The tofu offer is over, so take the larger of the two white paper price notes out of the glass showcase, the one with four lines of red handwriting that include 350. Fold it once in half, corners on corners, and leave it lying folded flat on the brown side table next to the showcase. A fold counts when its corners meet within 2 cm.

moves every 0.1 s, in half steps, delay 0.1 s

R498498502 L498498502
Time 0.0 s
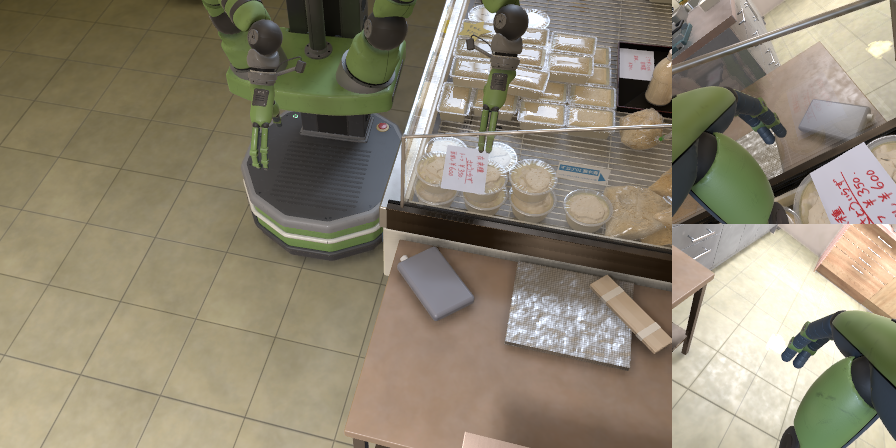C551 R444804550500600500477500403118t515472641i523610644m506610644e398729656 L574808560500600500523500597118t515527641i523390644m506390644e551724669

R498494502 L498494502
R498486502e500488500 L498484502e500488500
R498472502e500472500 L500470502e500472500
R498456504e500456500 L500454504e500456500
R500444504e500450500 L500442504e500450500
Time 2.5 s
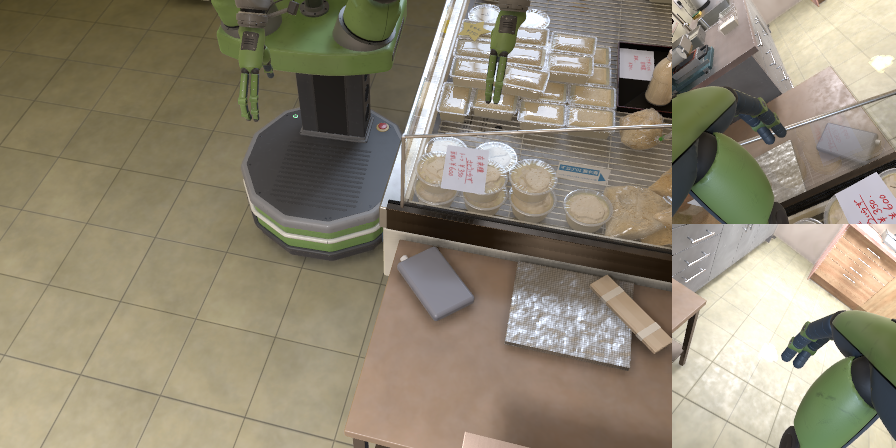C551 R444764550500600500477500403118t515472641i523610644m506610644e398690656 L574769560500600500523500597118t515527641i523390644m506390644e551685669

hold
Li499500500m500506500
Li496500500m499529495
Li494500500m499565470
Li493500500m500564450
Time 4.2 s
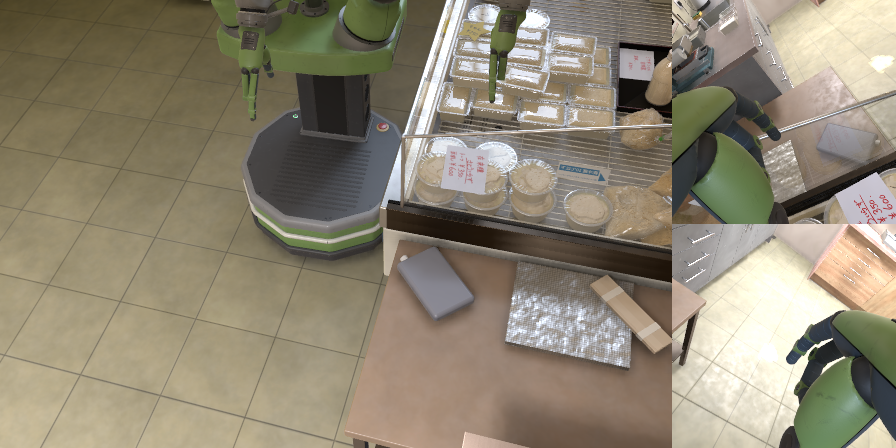C551 R444764550500600500477500403086t515472641i515610644m506537595e398690656 L574768560500600500523500597085t515528641i515390644m506467581e551685669

Rm500499494
Rt500502501i500498500 L498498504t500498501i500502500
R498498502498498496500t500507502i500492500m500500498 L495502514498494502500t500493502i500508500
R500498498496496492500t500511502i500488500 L490506525498486506500t500489502i500512500
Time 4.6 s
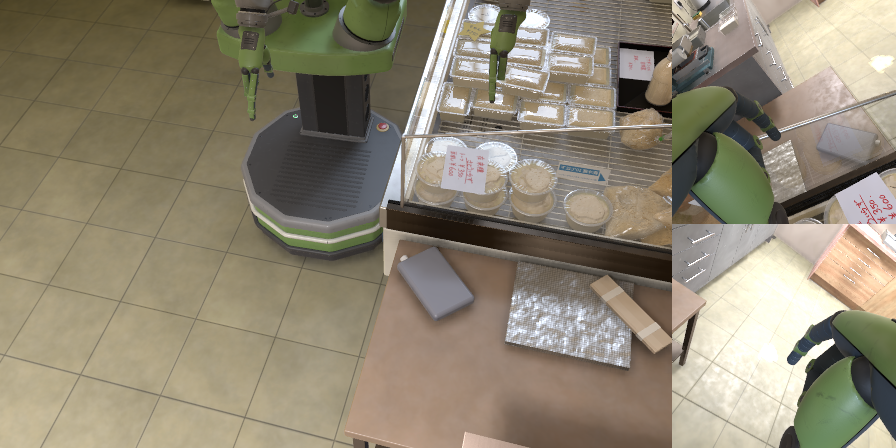C551 R444764550500600500477500403084t515473641i515610644m506533581e398690656 L574768560500600500523500597084t515527641i515390644m506467581e551685669

R498498494495492488500t500511502i500488500 L484512539497474510500t500489502i500512500
R501498490493490484500t500508503i500488500 L479516547497466514500t500492503i500512500
R501500486491488479500t500510500i500488500 L477518549497460514500t500490500i500512500
R501500484489486475500i500488500 L479520547499458516500i500512500
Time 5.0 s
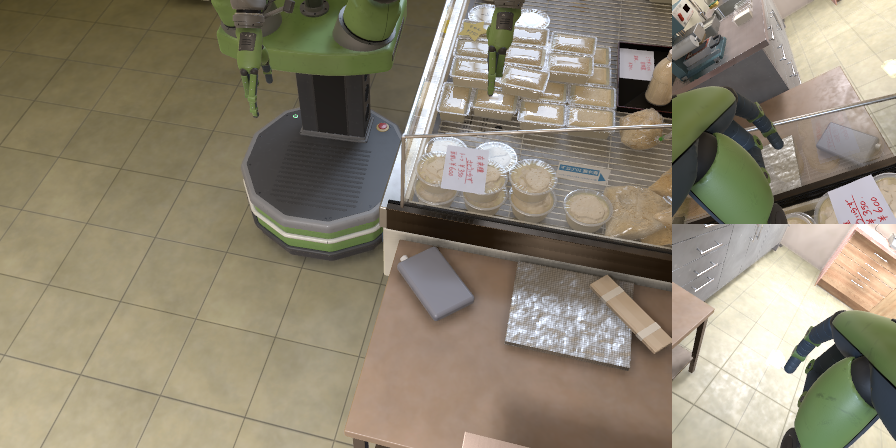C551 R445764549506600498481499402065t515485644i515595644m506534581e396690656 L572770565495600498511502599065t515515644i515405644m506467581e549684675

R501500482487486475500t500505498i500488500 L480520541501456516500t500495498i500512500
R501500482486486473500t500504500i500488500 L482520533503456518500t499495500i500512500
R503502484486488473500t500506499i500488500 L484520527505456518500t500494499i500512500
R503500484486488473500t500509499i500495500 L487520523505458518500t500491499i500512500
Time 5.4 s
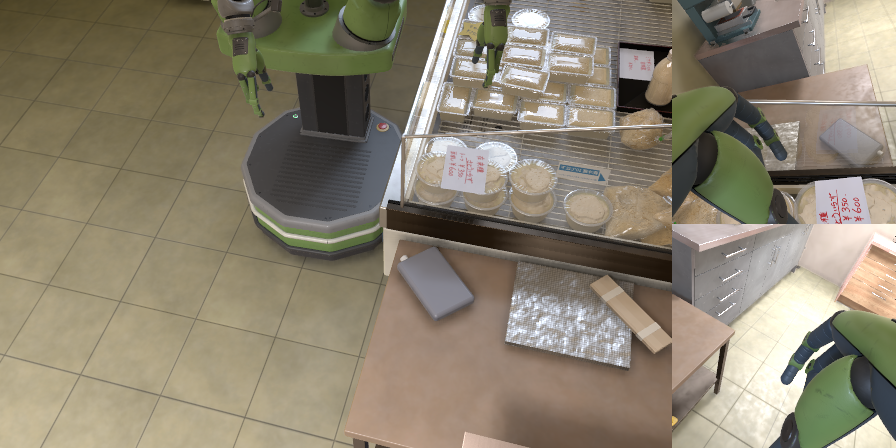C551 R446765545521598492489495401052t515489645i515580644m506534581e390690657 L568774572486599496484502599052t515510645i515420644m506467581e545683682

R505500486486490473500t500507501i500496500 L487520519507458518500t500493501i500505500
R505500486484490473500t500510501 L489520515507458520500t500490501i500505500
R505502486483490475500t500512502 L491520512509458521500t500488502i500503500
R507504486483492475500t500507501i501491498m500500499 L493520510509460521500t500488501
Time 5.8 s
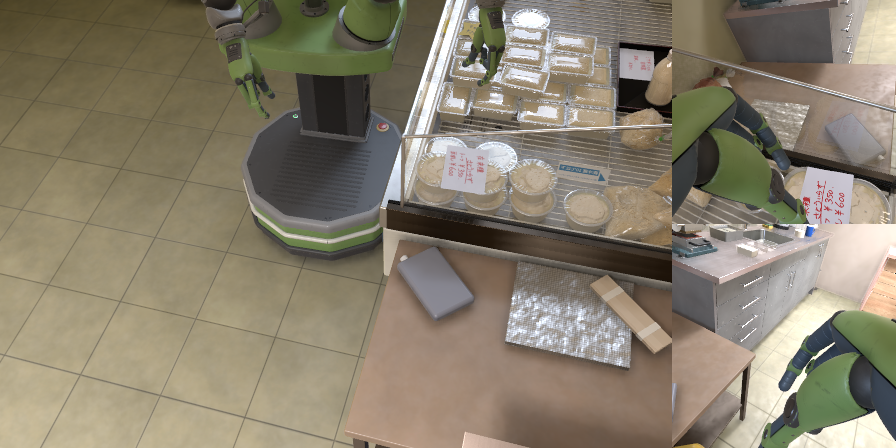C551 R448765541537592486494487401038t515500645i515573644m506534581e385691656 L565778575475597494460495591037t515500645i515430644m506466581e540682682

R509504488481492475500t499501500i500499500m500499500 L494520508509460521500t499499500
R511506491482494473500t499499500 L494520506509460521500t499498500i500504499m500501498
R511504491482496473500t499504500i500501500m500499499 L496520506509458521500t499496500i500501500m500501500
R513506491482498473500t499501500i500502500m500499500 L498522506509458521500i500499500
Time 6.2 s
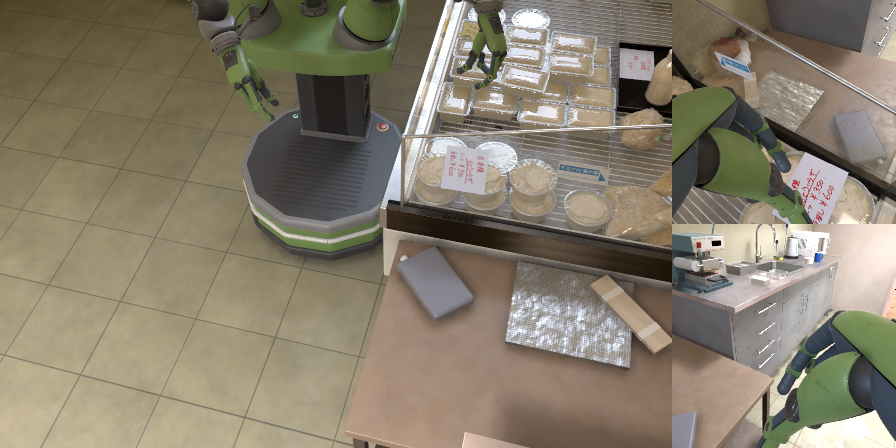C551 R450765538551583479496478403032t516505646i515570644m506534581e381693655 L563782576465593492440484578029t516493646i515434644m506466580e537681679

R515506491479500475500i500501500 L498522506509460521500t499495500
R514508493479500475500t500503501i500498500m501499498 L498524504509460521500t499499500i501500500
R514508495479502477500m501500496 L500524504509460523500t499497500i500504499m501501498
R514508495479504477500 L500524504509460523500t499500500i499500500m500501501
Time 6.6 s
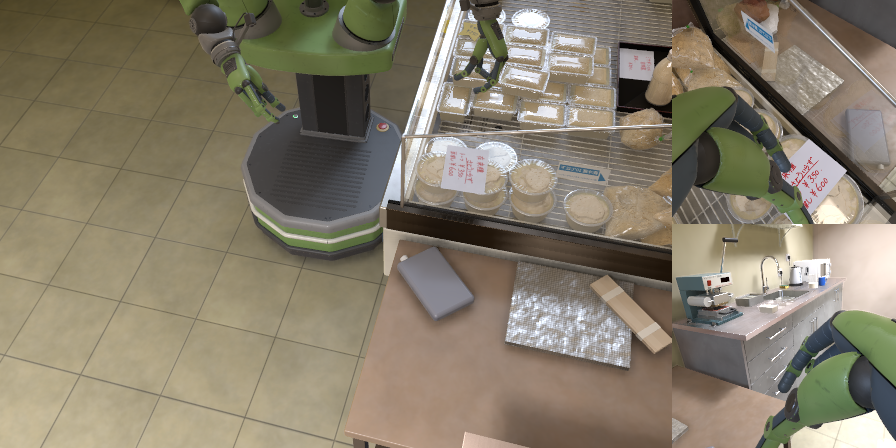C551 R454766536563572470492467406031t515506646i515571643m506534580e384693654 L563786576456589487425471560024t516488646i515433644m506465580e536680675

R518506497479508477500t499500499i500503500m500499502 L502524504509460523500t499496501i500502500m500501499e500502474
R520508499479510477500t499501499m500499502 L502524504509460521500t499497500i500498501m500501501e500502474
R520508499479512479500 L502524506509460521500
R520508501479512479500m500499501 L500526506507460522500i500498500
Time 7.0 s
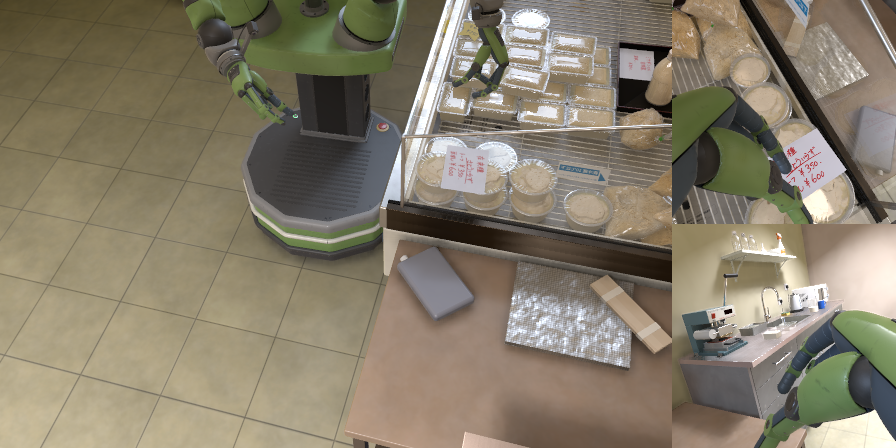C551 R457767534571558460484458411030t516508646i515571643m507534580e388694651 L563790576448583480418458539022t516487647i515435644m506465580e536681671

R522510503479514481500 L502526508507460522500
R522510505479516481500 L504528508507458522500
R524510505481518481500 L504528508507458520500
R524508505481518481500e548518469 L503530510507458520500
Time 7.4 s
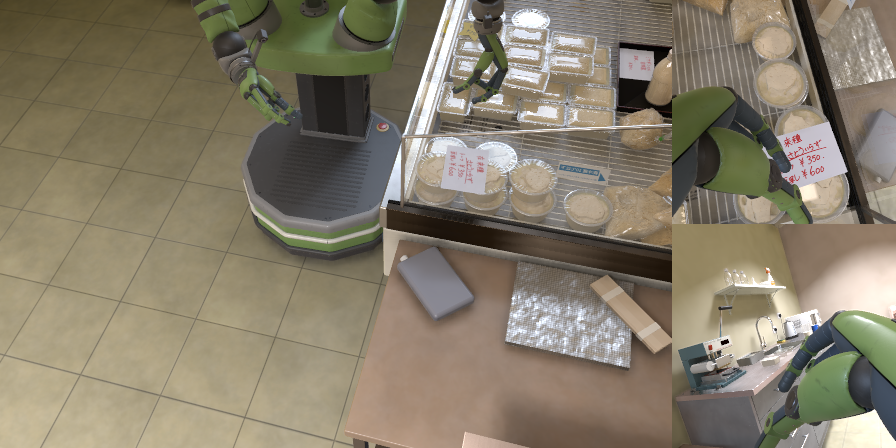C551 R461768534573543448471450418029t516509646i515572643m506535580e394696646 L563795576443576470418445516023t516487646i515433644m506465580e538681668

R526508508483520483500 L503532510507460520500
R525508510483520483500 L503532512505460520500
R525508510483522485500 L503534514505458520500
R525508510483524485500 L503534514505458520500
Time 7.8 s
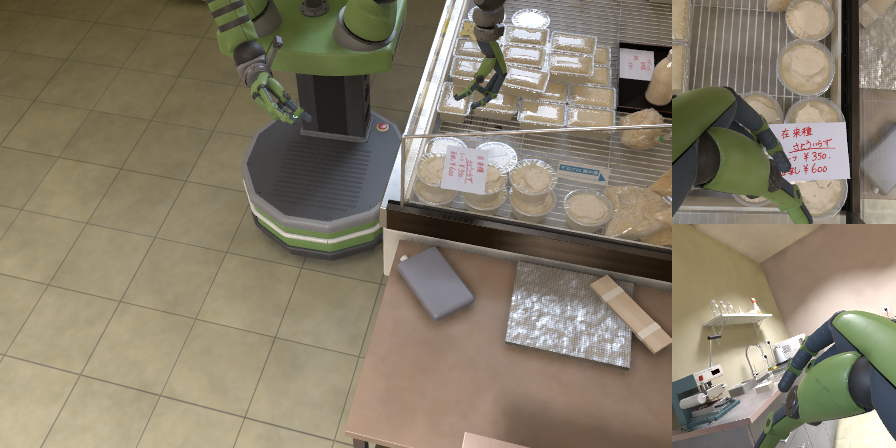C551 R465769534570529435457446428029t516509646i515572643m506535580e402699641 L563800577443571458424435494023t516487646i515433644m506465580e542682665

R527508512485524485500 L503536516505458520500
R527508512485524485500 L505538518503458518500
R527508514487526487500 L505540520503458518500
R527508514487526487500 L505542522503458518500
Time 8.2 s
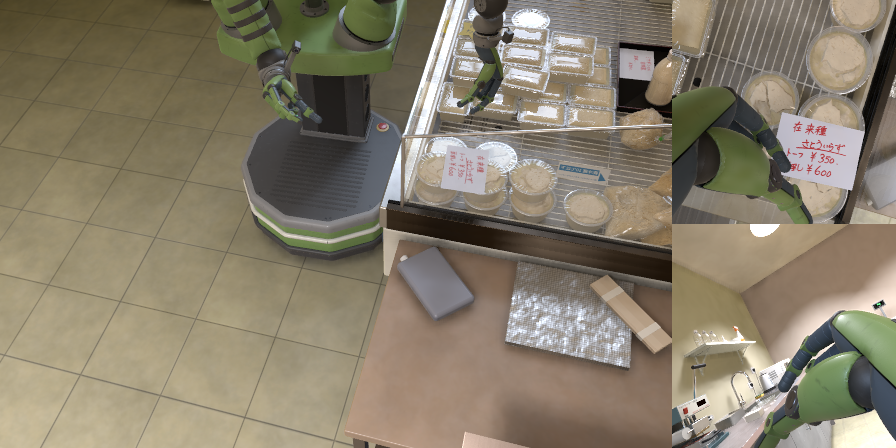C551 R470770535563517424442444441029t516509646i515572643m506535580e411704636 L564807578447565446437427474023t516487646i515433644m506465580e545683663

R527506514487526487500 L505546524503456518500
R529508514487526487500 L504550526501456516500
R529506514487528487500 L504554528501456516500
R529506514489528487500 L506558530501456516500
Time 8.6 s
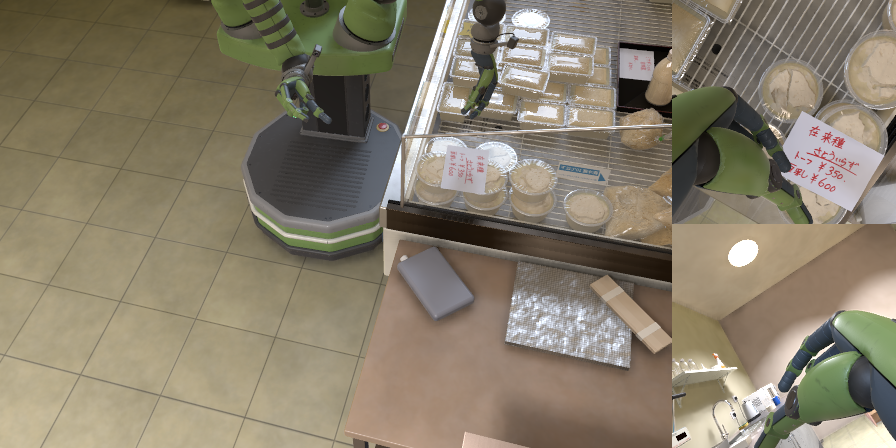C551 R474771536551506414430445455029t516509646i515572643m506535580e421709632 L566815581456560434454421459023t516487646i515433644m506465580e550685661

R527506514489528489500 L508566533499456514500
R527506514491528489500 L506574534499456514500
R525506514492524492500 L504580532497462512500
R521504511492520492500 L504582528498466508500
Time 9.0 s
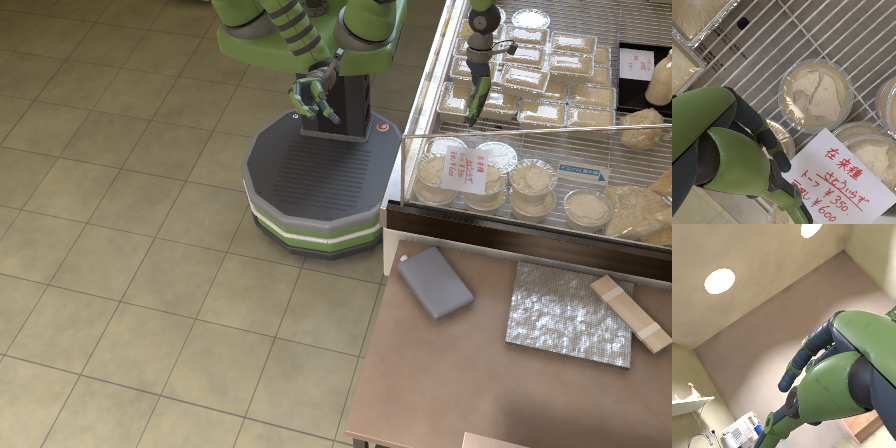C551 R478772538536497407420447471029t516509646i515572643m506535580e431716629 L568826586470557423474418449023t516487646i515433644m506465580e560689658

R515502511494516494500 L505580524498472506500
R513502509494514494500e536518502 L501572516496480504500
R510500509496512496500e536512506 L498558508e599576518
R506500506 L498536502496496502500e560550508
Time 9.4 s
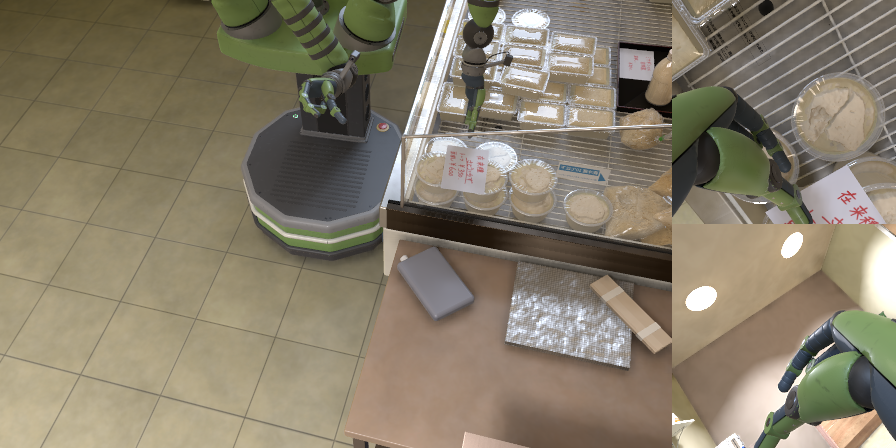C551 R481772539525492403415450482029t516509646i515572643m506535580e437721628 L570840589481554418488416447023t516487646i515433644m506465580e579701660

L498514500498498500500e522522497
L498502502
hold
hold
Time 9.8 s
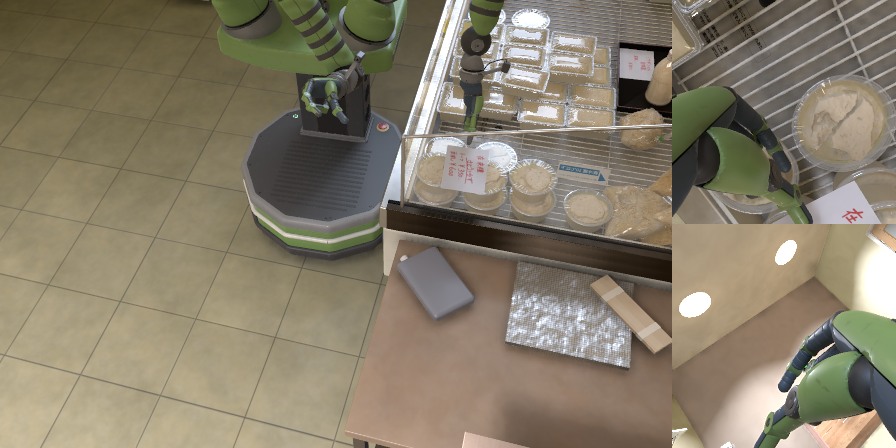C551 R482772539521491403414451486029t516509646i515572643m506535580e440721629 L570845589483553417489415448023t516487646i515433644m506465580e587708661

hold
hold
R498496504 L500496504
hold
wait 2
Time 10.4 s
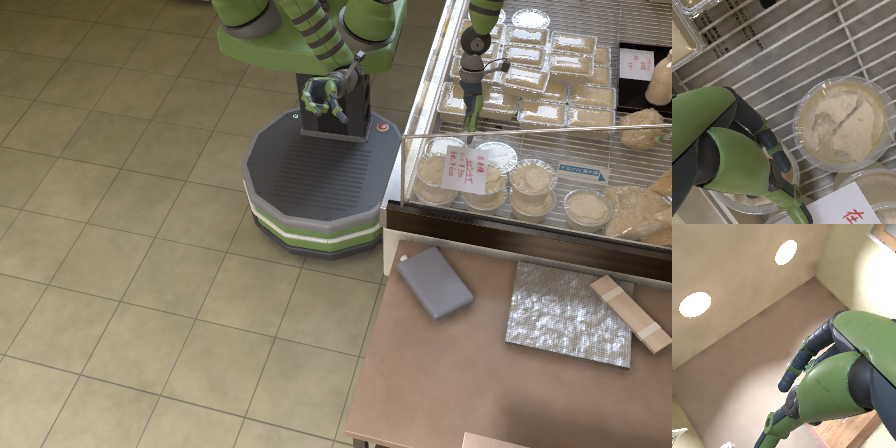C551 R482772539522491403414451485029t516509646i515572643m506535580e440721629 L570845590483553417489415448023t516487646i515433644m506465580e586707661

L495500486i500501500
L490502467t499495500i500505500
L487502449
L485502445t499495500i500505500
L487500445t499495500i500505500
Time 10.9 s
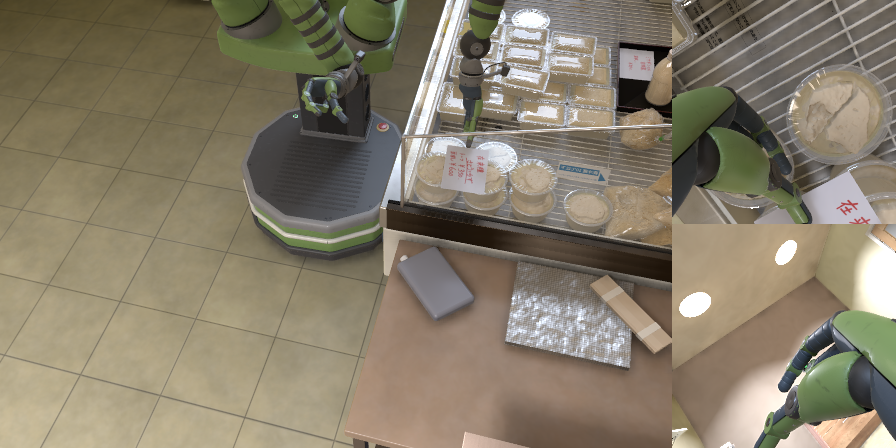C551 R482772539522491403414451485029t516509646i515572643m506535580e440721629 L569845585483553417489415448018t516484647i515437644m506465580e586708657

L487498453t499495500i500505500
L492498469t499495500i500505500
L495498486t499495500i500505500
L498498498t499495500i500505500
